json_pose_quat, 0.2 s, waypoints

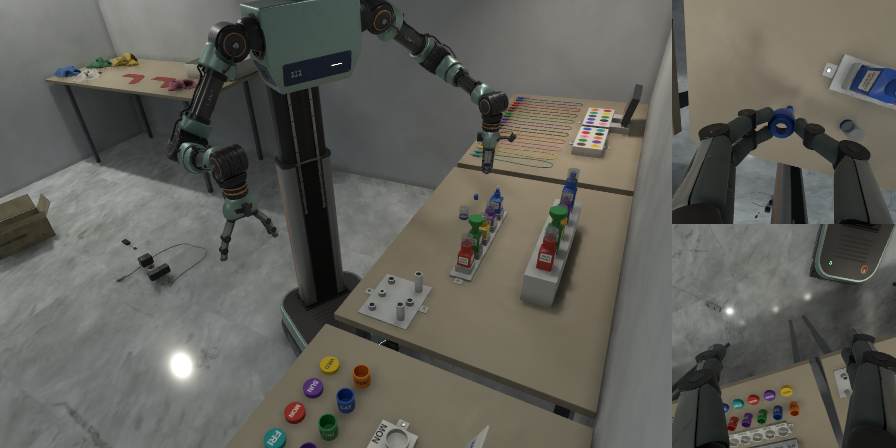R 410 -386 222, 0 0 -100, -21 98 0, 126, tips 0 -75 146, 12 74 147, -12 74 147. L 338 513 128, -3 3 -100, 69 -72 -4, 20, tips 0 18 144, 12 -19 146, -12 -19 146. Base. Camera 1404 -583 897, -76 35 -55, 47 88 -9
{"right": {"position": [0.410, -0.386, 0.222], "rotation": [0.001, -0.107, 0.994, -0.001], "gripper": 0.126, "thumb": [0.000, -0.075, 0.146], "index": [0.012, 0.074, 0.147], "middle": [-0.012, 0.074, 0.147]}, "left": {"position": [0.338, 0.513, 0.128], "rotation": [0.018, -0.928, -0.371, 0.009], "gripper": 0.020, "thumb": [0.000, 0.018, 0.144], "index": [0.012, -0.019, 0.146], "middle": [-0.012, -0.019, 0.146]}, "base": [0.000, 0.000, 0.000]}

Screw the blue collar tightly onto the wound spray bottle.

{"left": {"position": [0.373, 0.494, 0.140], "rotation": [0.019, -0.897, -0.442, 0.009], "gripper": 0.005, "thumb": [0.000, 0.000, 0.136], "index": [0.012, -0.003, 0.140], "middle": [-0.012, -0.003, 0.140]}}
